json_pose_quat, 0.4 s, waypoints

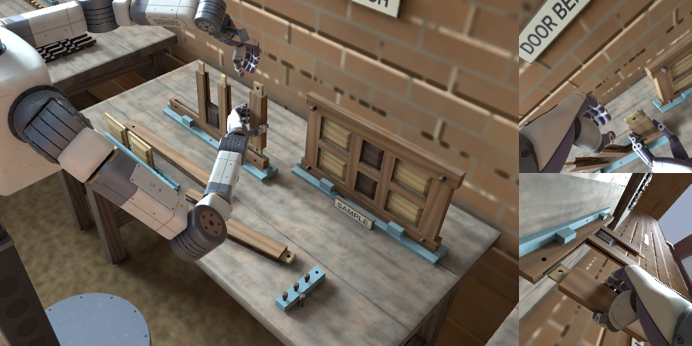R 666 -142 184, 98 1 -18, -2 100 -7, 44, tips 15 16 124, 21 75 125, 4 75 125, -12 74 122, -28 90 109. L 669 -93 339, 0 0 -100, -100 0 0, 20, tips 15 -30 124, 21 -64 125, 4 -64 125, -13 -65 122, -28 -66 109. Base. Camera -209 -1052 1098, 52 54 -66, 72 -69 1
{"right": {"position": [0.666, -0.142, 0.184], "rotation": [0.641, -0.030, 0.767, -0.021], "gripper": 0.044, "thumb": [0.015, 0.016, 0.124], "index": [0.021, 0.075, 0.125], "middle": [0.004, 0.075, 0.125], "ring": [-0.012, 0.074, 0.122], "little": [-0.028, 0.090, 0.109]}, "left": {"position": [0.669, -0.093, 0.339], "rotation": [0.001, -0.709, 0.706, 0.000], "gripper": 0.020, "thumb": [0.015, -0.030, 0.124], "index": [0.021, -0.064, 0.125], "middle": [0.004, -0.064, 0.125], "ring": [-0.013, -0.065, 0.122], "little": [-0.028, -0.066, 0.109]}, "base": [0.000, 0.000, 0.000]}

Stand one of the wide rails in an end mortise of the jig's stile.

{"right": {"position": [0.666, -0.143, 0.171], "rotation": [0.639, -0.031, 0.768, -0.018], "gripper": 0.029, "thumb": [0.015, 0.035, 0.121], "index": [0.021, 0.064, 0.123], "middle": [0.004, 0.069, 0.124], "ring": [-0.012, 0.072, 0.121]}, "left": {"gripper": 0.019, "thumb": [0.015, -0.029, 0.124], "index": [0.021, -0.065, 0.125], "ring": [-0.013, -0.064, 0.122], "little": [-0.028, -0.067, 0.109]}}
